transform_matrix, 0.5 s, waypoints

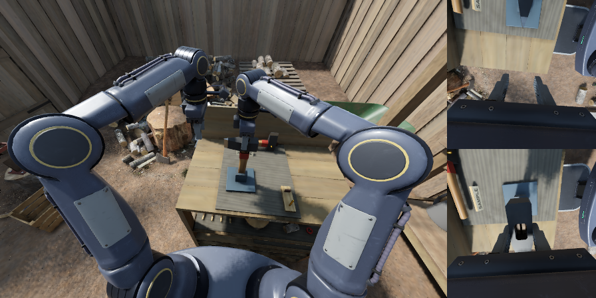R 480 -23 271, 0 0 -100, -100 -3 0, 36. L 471 141 321, 0 1 -100, -100 -3 0, 45. Base. Camera 54 9 664, 70 8 -71, 11 -99 0
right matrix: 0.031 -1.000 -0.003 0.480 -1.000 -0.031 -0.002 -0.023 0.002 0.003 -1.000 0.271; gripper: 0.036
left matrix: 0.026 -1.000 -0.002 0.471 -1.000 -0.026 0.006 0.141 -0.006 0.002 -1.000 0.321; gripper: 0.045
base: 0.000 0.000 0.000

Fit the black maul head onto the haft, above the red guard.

right matrix: 0.034 -0.999 -0.003 0.480 -0.999 -0.034 -0.001 -0.023 0.001 0.003 -1.000 0.255; gripper: 0.000
left matrix: 0.026 -1.000 -0.001 0.470 -1.000 -0.026 0.007 0.141 -0.007 0.001 -1.000 0.321
